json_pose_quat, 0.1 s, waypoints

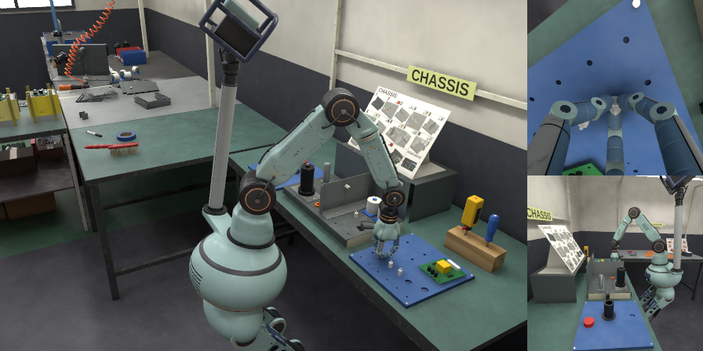R 366 -189 20, -1 1 -100, 86 50 0, 5, tips 0 -10 145, 9 5 146, -10 5 146. Base. Camera -565 -1111 961, 40 80 -45, 90 -45 0
{"arm": {"position": [0.366, -0.189, 0.020], "rotation": [0.005, -0.499, -0.867, -0.002], "gripper": 0.005, "thumb": [0.000, -0.010, 0.145], "index": [0.009, 0.005, 0.146], "middle": [-0.010, 0.005, 0.146]}, "base": [0.000, 0.000, 0.000]}

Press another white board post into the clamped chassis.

{"arm": {"position": [0.366, -0.189, 0.021], "rotation": [0.005, -0.495, -0.869, -0.001], "gripper": 0.051, "thumb": [0.000, 0.026, 0.113], "index": [-0.033, -0.019, 0.095], "middle": [0.033, -0.019, 0.095]}}
